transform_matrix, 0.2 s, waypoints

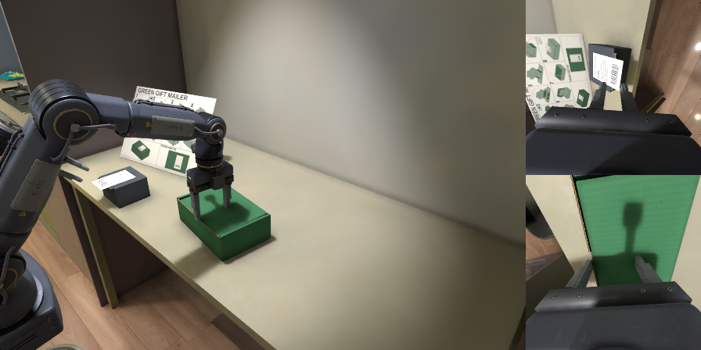R 515 -356 90, -5 1 -100, 96 -28 -5, 79. L 385 57 130, 70 -10 -71, -70 10 -71, 26. Base. Camera -27 -948 599, 70 54 -46, 60 -80 -2
right matrix: 0.277 0.959 -0.052 0.515 0.961 -0.277 0.009 -0.356 -0.005 -0.052 -0.999 0.090; gripper: 0.079
left matrix: -0.140 -0.701 0.699 0.385 -0.990 0.098 -0.101 0.057 0.002 -0.706 -0.708 0.130; gripper: 0.026
base: 0.000 0.000 0.000

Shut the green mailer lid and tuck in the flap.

right matrix: 0.272 0.960 -0.065 0.515 0.962 -0.271 0.018 -0.355 0.000 -0.067 -0.998 0.085; gripper: 0.080
left matrix: -0.140 -0.701 0.699 0.385 -0.990 0.097 -0.101 0.057 0.003 -0.706 -0.708 0.130
